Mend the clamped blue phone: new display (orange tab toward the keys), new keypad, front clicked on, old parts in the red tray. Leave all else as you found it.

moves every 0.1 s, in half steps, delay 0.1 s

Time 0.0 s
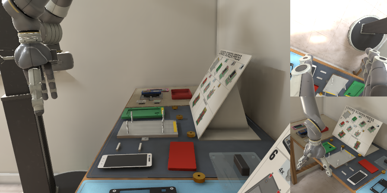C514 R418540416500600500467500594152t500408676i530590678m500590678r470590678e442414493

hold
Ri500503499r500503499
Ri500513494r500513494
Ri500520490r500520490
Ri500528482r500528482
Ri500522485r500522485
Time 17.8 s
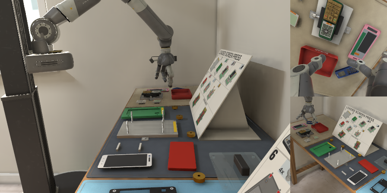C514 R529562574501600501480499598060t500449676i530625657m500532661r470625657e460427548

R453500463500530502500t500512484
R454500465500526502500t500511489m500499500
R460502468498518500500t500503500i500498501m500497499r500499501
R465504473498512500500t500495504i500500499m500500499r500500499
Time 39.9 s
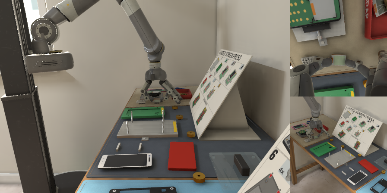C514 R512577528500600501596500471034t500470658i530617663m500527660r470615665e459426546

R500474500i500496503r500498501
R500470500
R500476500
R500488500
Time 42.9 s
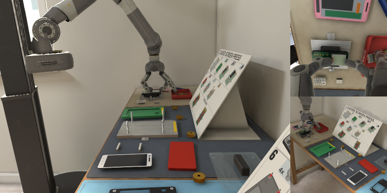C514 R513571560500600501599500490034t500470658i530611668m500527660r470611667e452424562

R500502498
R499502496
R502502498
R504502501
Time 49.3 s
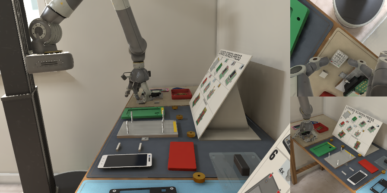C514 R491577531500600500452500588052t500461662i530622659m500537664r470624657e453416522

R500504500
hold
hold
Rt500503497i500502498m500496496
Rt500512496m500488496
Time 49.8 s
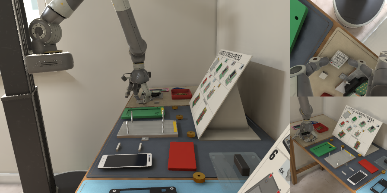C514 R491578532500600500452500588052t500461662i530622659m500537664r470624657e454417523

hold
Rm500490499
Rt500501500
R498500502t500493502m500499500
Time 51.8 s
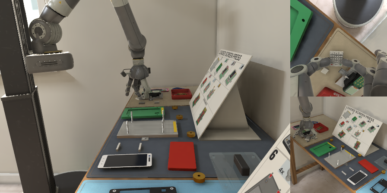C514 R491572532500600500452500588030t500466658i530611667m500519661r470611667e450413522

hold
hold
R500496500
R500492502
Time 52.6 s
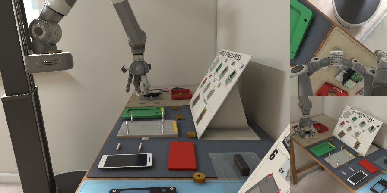C514 R492567535500600500455500589030t500466658i530611667m500519661r470611667e447410522

R526496583500550502500
R527500591500558502500
R526502587502554500500
R522504573502544500500
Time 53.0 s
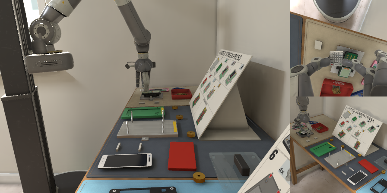C514 R498566553499600501492499600030t500466658i530611667m500519661r470611667e449412535

R514510548502526500500
R508516527
R504516512500500500500
R502508502500500500500
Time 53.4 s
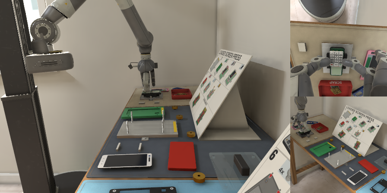C514 R501569563499600502509498600030t500466658i530611667m500519661r470611667e451416544

R500504498
hold
hold
hold
hold
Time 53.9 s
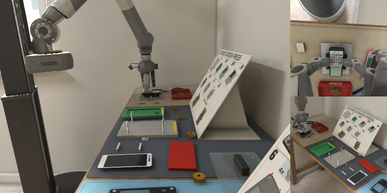C514 R501570563500600502509498600030t500466658i530611667m500519661r470611667e452417544

R500504500
R500508500
R500508500
R500506500
hold
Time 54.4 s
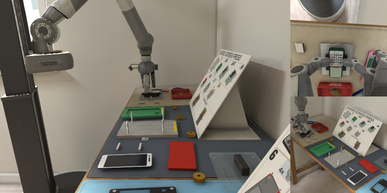C514 R501571563499600502509498600030t500466658i530611667m500519661r470611667e453418544

R500500498
R502500498
R504500501
R503500504
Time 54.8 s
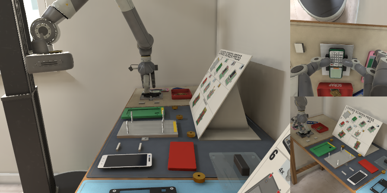C514 R501572563499600502509498600030t500466658i530611667m500520661r470611667e453418544

R499500506
R496500503
R494500499
R497500496
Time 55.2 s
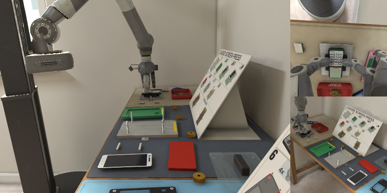C514 R501572563500600502509498600030t500465658i530611667m500519660r470611667e453418545

R501500496
R504500497
R504500501
R502500502
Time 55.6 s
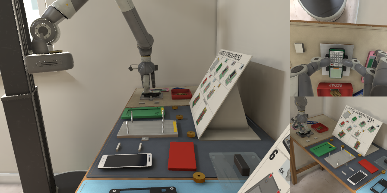C514 R501572563499600502509498600030t500466658i530611667m500520661r470611667e453418544

R500500502
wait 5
Rt500501500m500497499
Rt500501500m500499500
Rt500499503m500502500
Rt500498504m500503500
Rt500496507m500505500
Rt500490513i500504498m500512500r500504498
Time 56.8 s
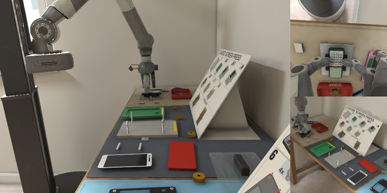C514 R501571563500600502509498600032t500465660i530611667m500521661r470611667e453418545

R500504498t500488513i500508494m500515503r500508494
Ri500510493r500509493
Rt500489507i500508493r500508493
Rt500488505i500506495r500506495
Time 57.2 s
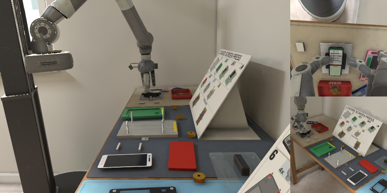C514 R501569563500600501509499600046t500465668i530618662m500534663r470618663e452417545

Rt500487504r500504497
R497518496t500490502i500505496r500502498
R497512494t500489502
R497506494t500489501i500504496
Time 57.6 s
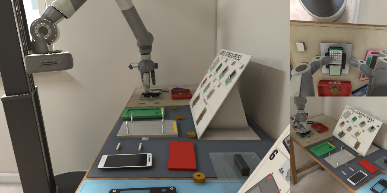C514 R501569563500600500509500600049t500465668i530621660m500537664r470625657e452417546

R499494496t500492501i500501499r500504496
R500476500t500499499r500505496
R498476500502500500500t500503497
R500486500t500505494r500504496
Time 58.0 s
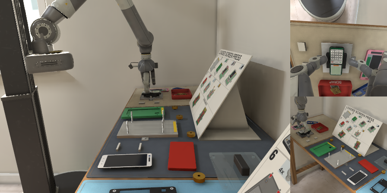C514 R501568563500600501509499600059t500454670i530625657m500537664r470621660e451415544

R502494500t500506493r500501499
R500498500t500504494
hold
hold
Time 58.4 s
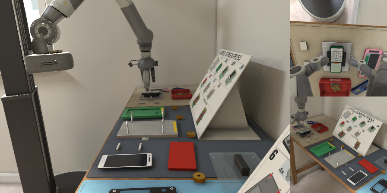C514 R501566563500600502509498600052t500461663i530625657m500537664r470625657e450414543

hold
hold
R504500501
R509500505
R522500513500504500500
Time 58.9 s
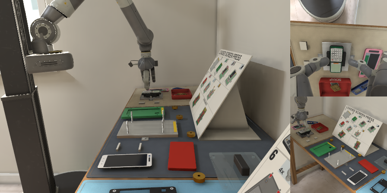C514 R501566563500600502509498600052t500461661i530625657m500537664r470624657e450414543

R538502522500508500500
R560502535500520500500
R578502544502534500500
R585502547502542498500
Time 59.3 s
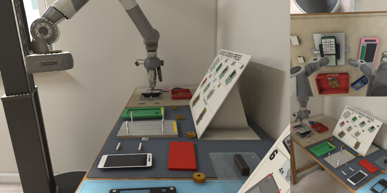C514 R512566569500600502521498598052t500461661i530625657m500537664r470624657e453419546

R587500547502544498500e524550547
R587500549502544498500
R587502551502544498500
R587502549502546498500
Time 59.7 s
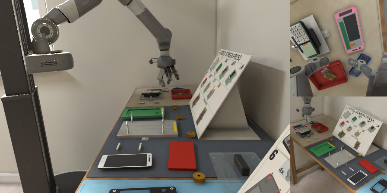C514 R532566580501600503553497585052t500461661i530625657m500537664r470624657e459430556

R585502547502544498500
R578506544500532498500
R567512538500520498500
R544520523501510496500
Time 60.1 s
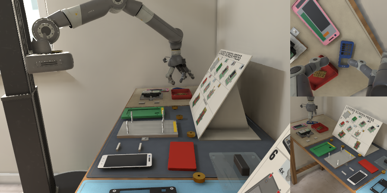C514 R550567590502600502575497566052t500461661i530625657m500537664r470624657e465447564

R522524511
R509518503502500498500
R502512500
hold
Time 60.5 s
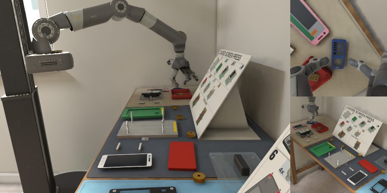C514 R554571592503600503577496563052t500461661i530625657m500537664r470624657e468457565

R500500500
hold
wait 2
R500502500
R500508500
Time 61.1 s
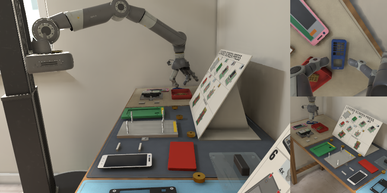C514 R554572592503600503577496564052t500461661i530625657m500537664r470624657e468457565

R500518502
R501526504
R500524502
R500518500
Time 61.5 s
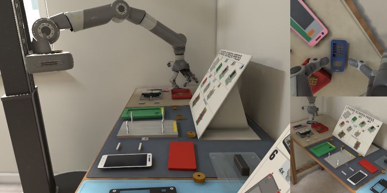C514 R554575593503600503577496564052t500461661i530625657m500537664r470624657e469460565

R500508500
R500504500
hold
hold
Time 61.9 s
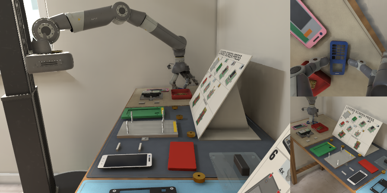C514 R554578593503600503577496564052t500461661i530625657m500537664r470624657e469462565

Rt500502498m500496496
Rt500511497m500488497
hold
Rt500509499m500494499
Rt500495502m500498499
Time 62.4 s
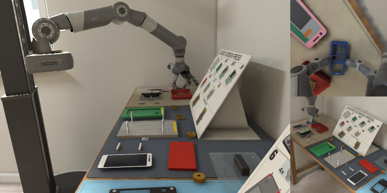C514 R555578593503600503577496564038t500467659i530625657m500529661r470624657e469462565

Rt500495501i500496503m500495497r500497503
Ri500493506m500494497r500494505
Rt500502497i500493506m500492498r500493506
R500496500t500504497i500492506m500494499
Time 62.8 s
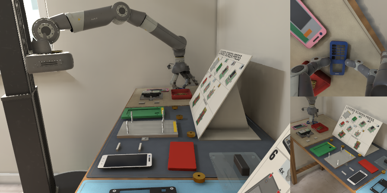C514 R555578593503600503577496564040t500464660i530621660m500528660r470622659e469462565

R500488500i500493505r500494505
R500480500i500494504
R500468500t500503499i500494504r500497502
R500462500
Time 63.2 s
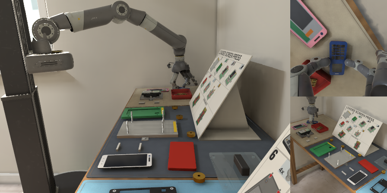C514 R554576593503600503577496564039t500465658i530613666m500527661r470615665e469460565

R500472500
R500486500
hold
hold
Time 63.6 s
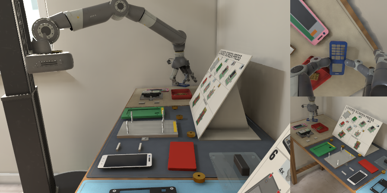C514 R554570593503600503577496564039t500465658i530609669m500527661r470609669e468456565

R500496500
R498492498
R493486495
R484482490
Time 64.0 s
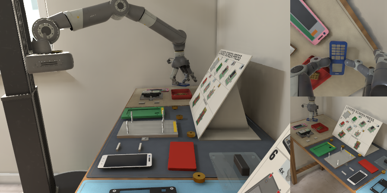C514 R554569593503600503577496564039t500465658i530609669m500527661r470609669e468456565

R466484477500492500500
R443490463500482500500
R427494451500468500500
R420498446500456502500
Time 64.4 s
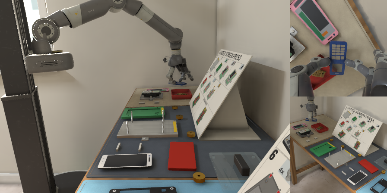C514 R547566588503600503573495569039t500465658i530609669m500527661r470609669e464444562

R418500444500452502500
R418500444500452502500
R418498446500452502500
R418498446499452504500
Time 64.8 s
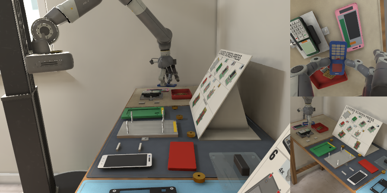C514 R528566576502600505544495590039t500465658i530609669m500527661r470609669e459428552

R423500448499458504500
R430502453500468502500
R445506462500480502500
R464508475
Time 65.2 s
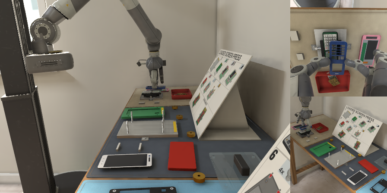C514 R511566565500600505513495599039t500465658i530609669m500527661r470609669e454418542

R484508488
R495508497
hold
hold
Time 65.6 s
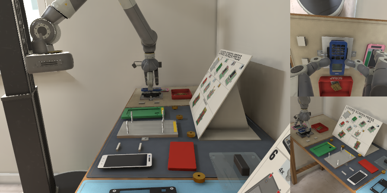C514 R506568561499600505510495599039t500465658i530609669m500527661r470609669e453417540

hold
hold
hold
R500506498498498498500
R500510498
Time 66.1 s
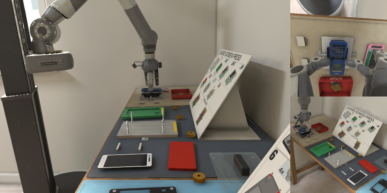C514 R506568561499600505510495599039t500465658i530609669m500527661r470609669e453417540

R500512500
R502510500
R502508498
R500504498
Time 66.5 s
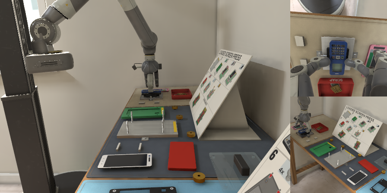C514 R506570561499600504509496600039t500465658i530609669m500527661r470609669e454419541

R502502498
R504502499
R500502502
R499500504
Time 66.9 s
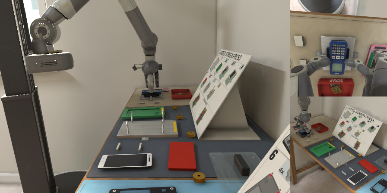C514 R506571561499600504509496600039t500465658i530609669m500527661r470609669e455419541

R496500503
R496502499
R497502496
R501502496
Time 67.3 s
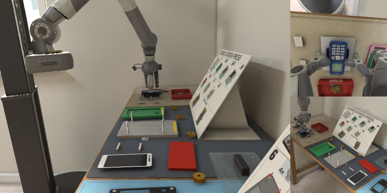C514 R506571561500600504509496600039t500465658i530609669m500527661r470609669e455419541

R502502498
R502502500
R502504500
R500504502
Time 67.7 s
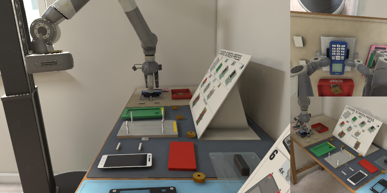C514 R506571561499600504509496600039t500465658i530609669m500527661r470609669e455419541

hold
R500502500
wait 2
Rt500501500m500497499r500503498
Rt500499500m500499500r500501500
Rt500499502m500502500
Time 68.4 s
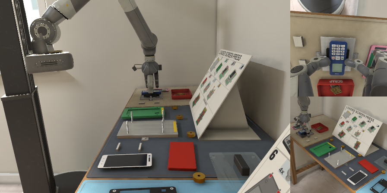C514 R506571561500600504509496600039t500465658i530609669m500527661r470609669e455420541

Rt500497505m500503500
Rt500496507m500505500r500499501
Rt500494509i500504497m500510504r500503498
Rt500495507i500510493r500509493
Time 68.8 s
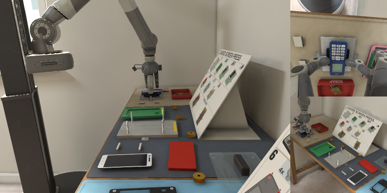C514 R506572561499600504509496600044t500462662i530609669m500530661r470610669e455420541

Rt500499501i500512491r500509493
Rt500496501i500511492m500502501r500510492
Rt500496499i500507494r500508493
R500498498t500495499r500506495
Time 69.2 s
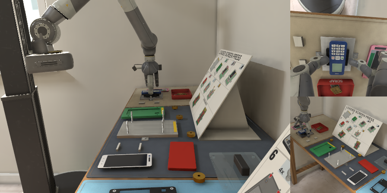C514 R506571561500600504509496600054t500460666i530620661m500538665r470618662e455420541

R500492498t500499495i500501499
R502480500t500501496i500505496
R502466500t500504497i500505496e480478501
R504448499t500498507m500506511
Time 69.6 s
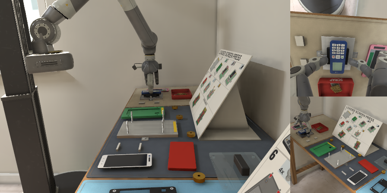C514 R506569561500600504509496600057t500458663i530622660m500538665r470625657e454418541

R510432500498500500500t500494511
R520424499496500499500m500506510
R528426499494500499500t500496506
R526438500494500501500
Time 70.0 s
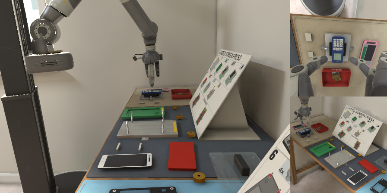C514 R509555561500600503509497600068t500454672i530623658m500545675r470624657e447411541

R522458498i500502498
R514476498
R506488499
hold
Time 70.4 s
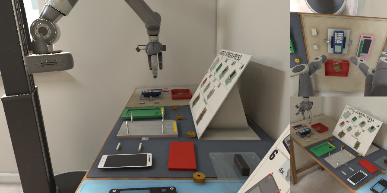C514 R513545560500600500509500600071t500451675i530623659m500546677r470624657e444408541

hold
R500500500
hold
hold
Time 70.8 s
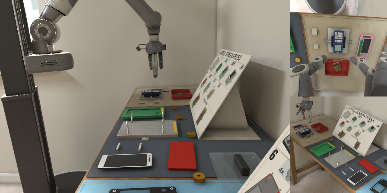C514 R514544560500600500509500600070t500452674i530623659m500546677r470624657e443408541

hold
hold
hold
hold
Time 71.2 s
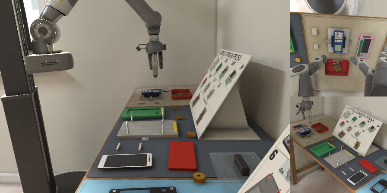C514 R514544560500600500509500600070t500452674i530623659m500546677r470624657e443408541

done
